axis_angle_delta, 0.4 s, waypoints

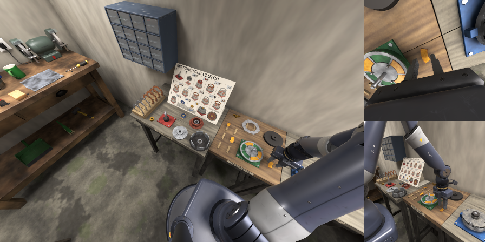R 442 -131 35, 0 1 -100, -13 -99 -1, 33. Base. Camera 3 192 715, 49 31 -81, 53 -85 0

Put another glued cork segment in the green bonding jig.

position: 0.1 -0.2 -2.2; rotation: -0.61 -0.11 0.79 0.7
base: 0.0 0.0 0.0
